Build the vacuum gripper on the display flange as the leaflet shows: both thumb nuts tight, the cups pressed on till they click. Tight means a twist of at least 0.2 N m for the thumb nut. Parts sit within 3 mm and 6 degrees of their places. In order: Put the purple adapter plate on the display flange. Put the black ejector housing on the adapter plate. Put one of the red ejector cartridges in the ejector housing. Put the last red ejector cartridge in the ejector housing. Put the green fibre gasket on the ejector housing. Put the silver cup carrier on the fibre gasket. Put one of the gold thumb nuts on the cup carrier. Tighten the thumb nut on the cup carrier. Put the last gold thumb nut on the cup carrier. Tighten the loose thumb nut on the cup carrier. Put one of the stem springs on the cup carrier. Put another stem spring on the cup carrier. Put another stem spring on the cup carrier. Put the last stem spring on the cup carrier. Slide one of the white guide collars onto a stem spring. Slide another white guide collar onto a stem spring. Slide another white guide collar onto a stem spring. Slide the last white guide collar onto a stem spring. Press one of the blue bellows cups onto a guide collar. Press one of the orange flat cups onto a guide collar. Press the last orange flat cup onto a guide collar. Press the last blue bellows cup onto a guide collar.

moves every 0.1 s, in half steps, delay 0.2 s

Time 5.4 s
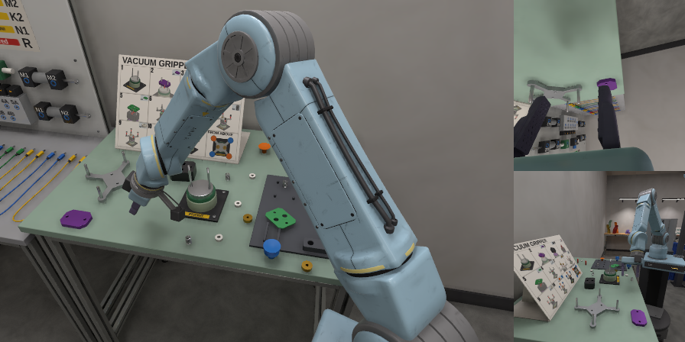C539 R432643385452587510478499403061e506538354

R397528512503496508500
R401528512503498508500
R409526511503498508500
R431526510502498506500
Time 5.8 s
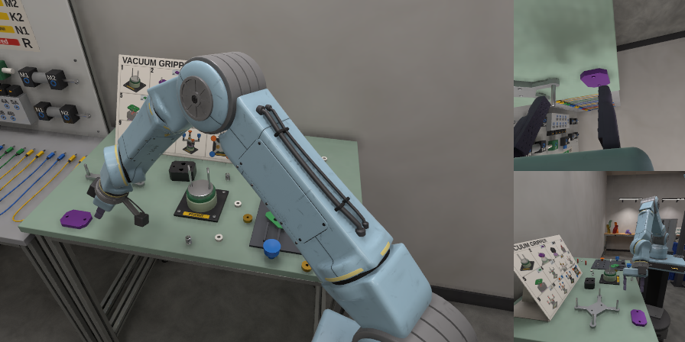C539 R407650388446584510481499402061e491552355

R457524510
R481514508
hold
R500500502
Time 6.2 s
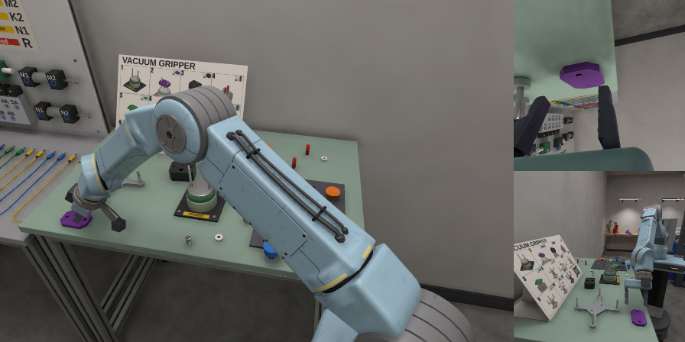C539 R393656389444582510482499402061e481564354

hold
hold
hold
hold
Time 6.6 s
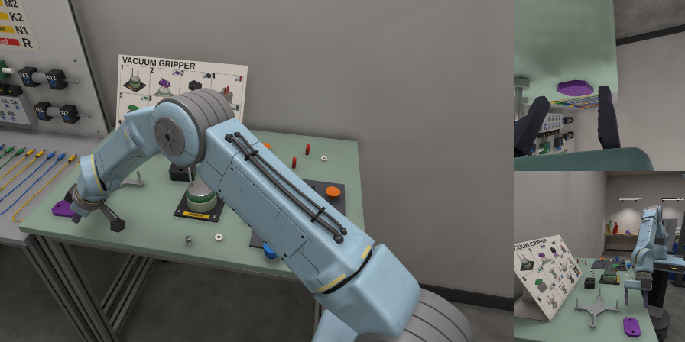C539 R393656390444582510482500402061e481565354

R500498500
R500482500
R496466502
R485456515500496498500e493492485
R474466526498494496500
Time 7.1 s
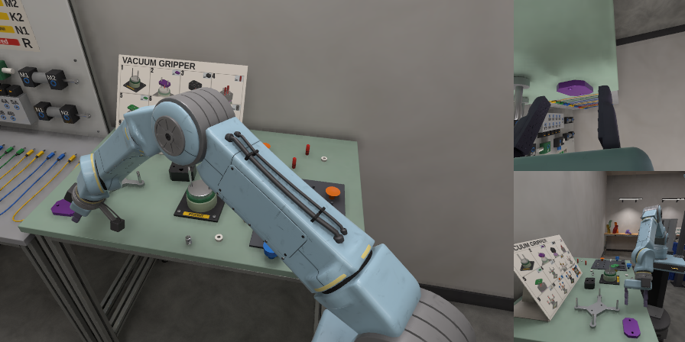C539 R393656390444582510482500402061e481565354

R465500533498494494500
R467536533500494494500
R472544526500494496500
R481532518
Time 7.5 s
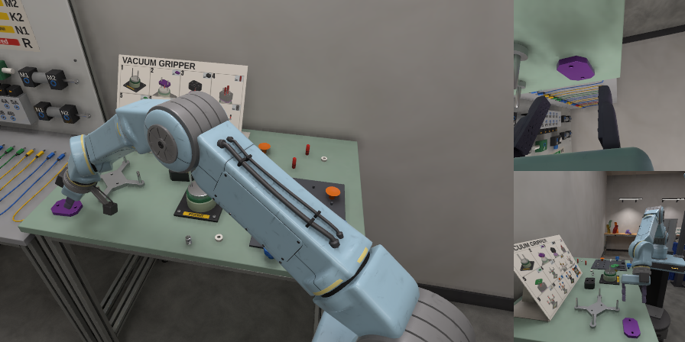C539 R388649395445583507485499401061e477568352

R491514509
R498504502500500500500
hold
hold
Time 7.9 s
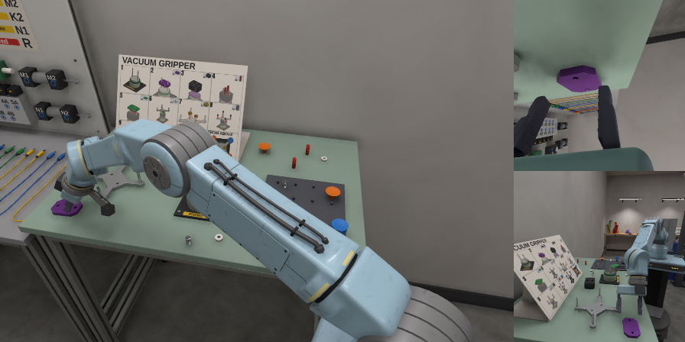C539 R384656399447584505488499401061e474580354

R490514501
R482528501500500498500
R478534502
R482526501500500500494
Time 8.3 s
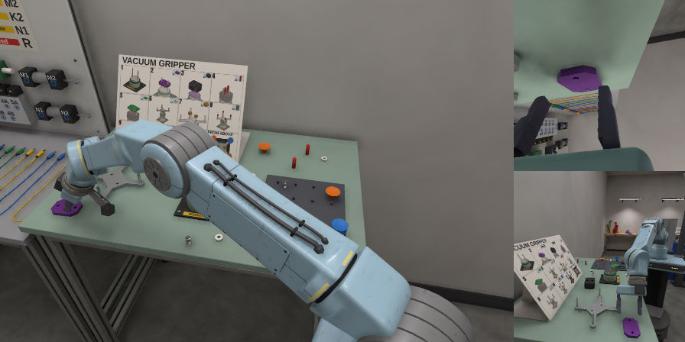C539 R383657399447584505488499401061e473582355

R490516503
hold
R500498502
R500498502500500500487
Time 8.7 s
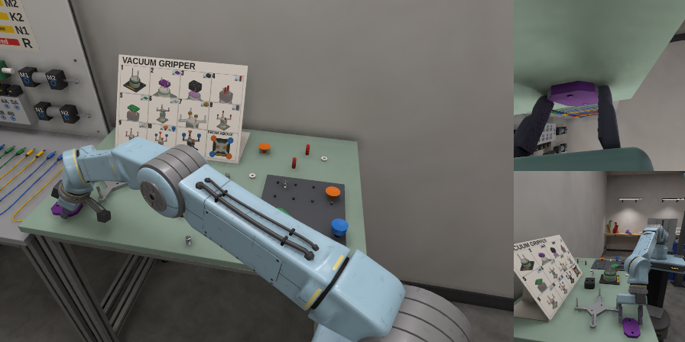C539 R380663399448585505488499401056e470592354

hold
hold
hold
R502498500
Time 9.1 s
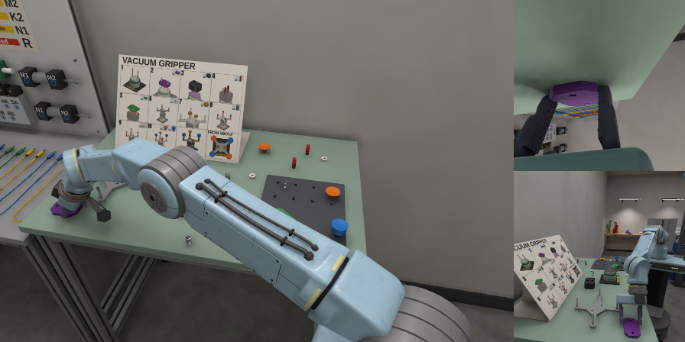C539 R380663400448585505488499401052e470592354

R508488499
R512472499
R508456497
R500448494
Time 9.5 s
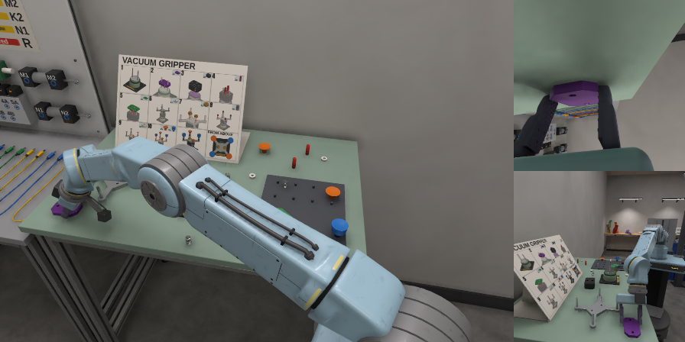C539 R380663399448585505488499401051e471590354

R494454495
R492466497
R494482498
hold
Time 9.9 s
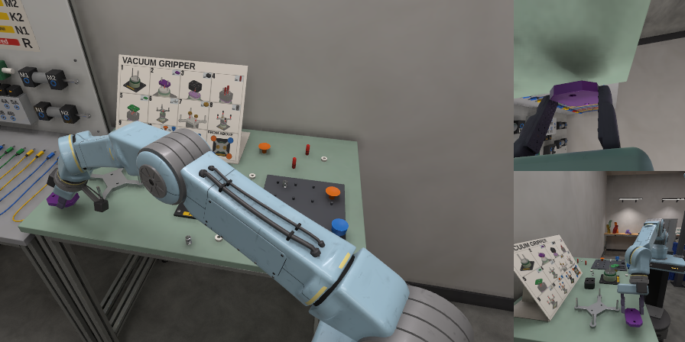C539 R381652399448585505488499401051e472583353

hold
hold
R506480502
R518460503
R549454506
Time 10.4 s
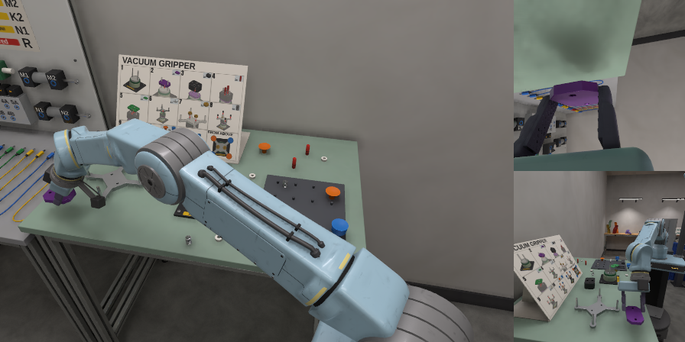C539 R380650398448585505488499401051e472582353

R575464508500502500500
R593468508
R597474508
R601478508500502498500
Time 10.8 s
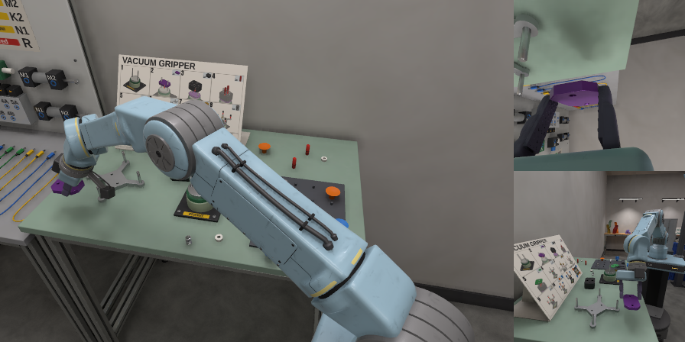C539 R389642400447585506487499401051e479567354

R603476510
R603474508
R601476510
R601478510500502500500
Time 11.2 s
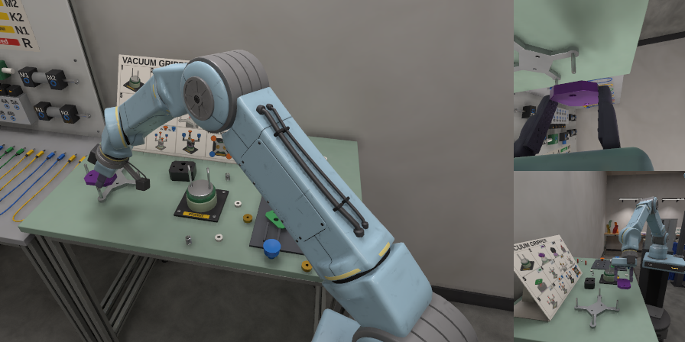C539 R411636401448585507486499401051e494550357

R599478510
R599476508
R603476508500502500500e574458496
R603476510
